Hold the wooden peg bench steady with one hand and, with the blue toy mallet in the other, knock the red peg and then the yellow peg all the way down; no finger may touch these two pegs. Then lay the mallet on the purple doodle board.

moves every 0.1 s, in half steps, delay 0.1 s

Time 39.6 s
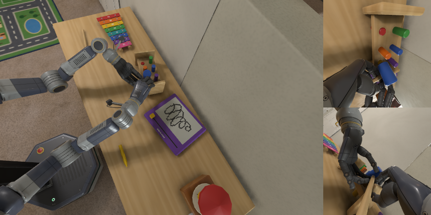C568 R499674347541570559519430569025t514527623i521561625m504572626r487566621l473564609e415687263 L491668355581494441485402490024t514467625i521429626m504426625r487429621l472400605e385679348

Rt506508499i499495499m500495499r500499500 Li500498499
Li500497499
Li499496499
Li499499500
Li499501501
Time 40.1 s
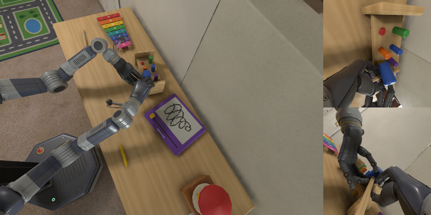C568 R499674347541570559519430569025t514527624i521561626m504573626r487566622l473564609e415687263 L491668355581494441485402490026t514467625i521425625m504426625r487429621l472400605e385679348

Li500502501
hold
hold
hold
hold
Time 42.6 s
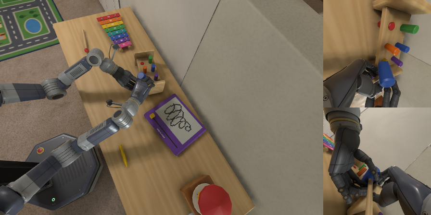C568 R499674347541570559519430569025t514527624i521561626m504573626r487566622l473564609e415687263 L492672349588496454486403482027t514469624i521428626m504426625r487429621l472400605e381688342

L498500496502488507500
L497500497503482511500
L497498497503478511500t501497500
L498498496503478511500t502495499
L498498496503482511500t501497499
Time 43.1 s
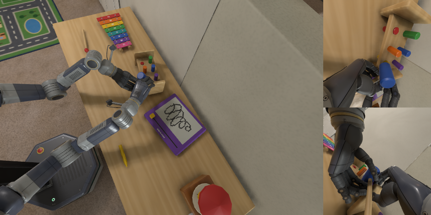C568 R499674347541570559519430569025t514527624i521561626m504573626r487566622l473564609e415687263 L491672349595505469498402479024t514466624i521427626m504426625r487429621l472400605e382688341

L500496497502490507500t501500499e503492505
L500498497t500504500
Lt500503501
hold
Lt500496501i500507500m500507500
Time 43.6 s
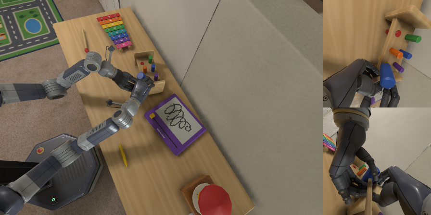C568 R499674347541570559519430569025t514527624i521561626m504573626r487566622l473564609e415687263 L491672349596508474502402478026t515467624i521427626m504426625r487429621l472400605e382687341

Lt501493499i501505500m499505501
Lt501488497i501505500m499505501
Lt501493498i501505500m500505501
Lt500501500i500505500m500505501
Lt500504501i500505500m501505501
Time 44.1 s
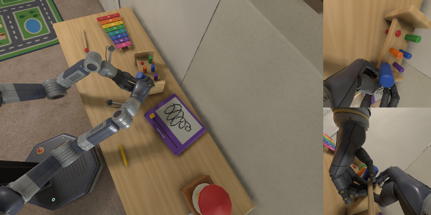C568 R499674347541570559519430569025t514527624i521561626m504573626r487566622l473564609e415687263 L491672350596508474502402478011t515460623i522434626m503433627r487429621l472400605e382687341

Lt499504500i500505500m501506501
Li500505500m501506501
Lt499499499i499507499m500507499
Lt500495498
Lt500491498i500504499
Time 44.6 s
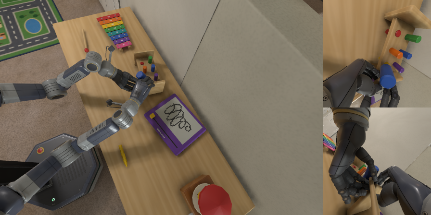C568 R499674347541570559519430569025t514527624i521561626m504573626r487566622l473564609e415687263 L491672349596508474502402478010t514465624i522439626m504440628r487429621l472400605e382687341

hold
Lt499498501
Lt500491499r500506500l500506503
Lt501485497r499505501l497506503
Lr499505501l497510504
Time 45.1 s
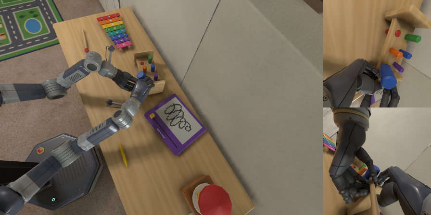C568 R499674347541570559519430569025t514527624i521561626m504573626r487566622l473564609e415687263 L491672349596508474502402478009t515463625i522438627m504439629r487433622l471405607e382687341

Ri499494498m500494498 Lt501487496m500505498r500505501l498510503
Lt501489497i499506499r501506500l498509503
Li499507498m500507498r501507499l499508502
Lr501508498
Lt501488496r501508498l500501500
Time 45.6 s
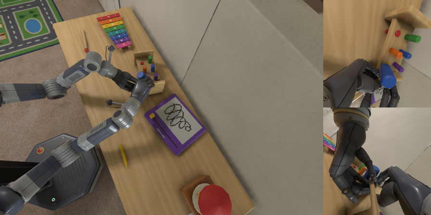C568 R499674347541570559519430569025t514527624i521561626m504573626r487566622l473564609e415687263 L491672350596508474502403478009t515463625i522438627m503438629r487439622l468418611e382687341

hold
hold
L494496500499504501500
L489492503497510506500r500502499l501503500
L486484509496516510500r500503498
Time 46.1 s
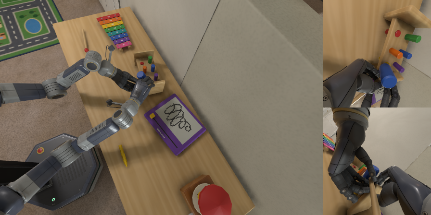C568 R499674347541570559519430569025t514527624i521561626m504573626r487566622l473564609e415687263 L490671350595509470503402478009t515463625i522438627m503440629r487442622l468419611e383686342

L486478512495520514500l501503500
L492474515497522516500t499488496r501503498l502504500
L499472516497522516500l502504500
L507470517497522516500i500507498r501503499l501504500
L511472515496522513500
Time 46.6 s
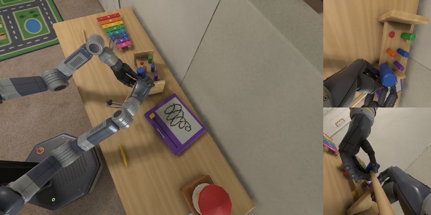C568 R499674347541570559519430569025t514527624i521561626m504573626r487566622l473564609e415687263 L488666354586520453512403481009t516463625i522438627m503440629r488443621l470425611e387676348

L515476513496520513500
L516480512498520514500
L514484505498518511500
L510490501498512509500
hold
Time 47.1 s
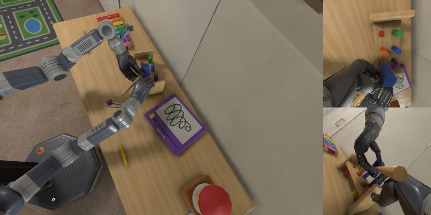C568 R499674347541570559519430569025t514527624i521561626m505573626r487566622l473564609e415687263 L492661356573528437520404481009t516463625i522438627m503440629r488443621l470426611e397652350

hold
L499500499501500501500
hold
hold
hold
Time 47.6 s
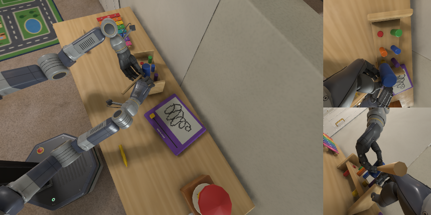C568 R499674347541570559519430569025t514527624i521561626m505573626r487566622l473564609e415687263 L492661357572529437521404480009t516463625i522438627m503440629r488443621l470426611e397651350

hold
L498544496
L498580496
L499562499
L499516499r499499501l501502499
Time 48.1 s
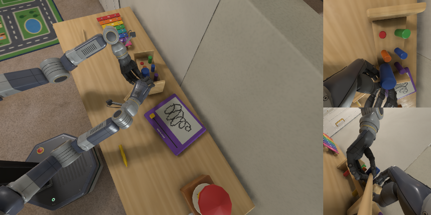C568 R499674347541570559519430569025t514527624i521561626m505573625r487566621l473564609e415687263 L492672356572529437521404481010t514465626i522441626m503440629r488443621l470426611e396658349

L499476499t502485495i500503499r499499502
L500446500r498499502l501503499
L500446497t501487496i500506498l501504499
L498468496t500489497r500501500l501504499
L498486496r502502498
